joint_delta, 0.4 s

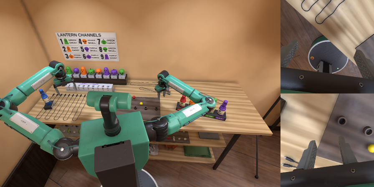R joints 78 75 -66 114 -88 103 25, 489 -422 147, -1 0 -100, -24 97 0, 42. L joints 126 52 -106 98 -67 99 -118, 558 308 303, 0 0 -100, 29 -96 0, 110. Torso joints 554. Base. Camera -415 -48 1010, 74 -15 -65, -22 -97 -2

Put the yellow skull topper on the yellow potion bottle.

R497422478495475486262500 L499501500502500499501500 T501 B500500500
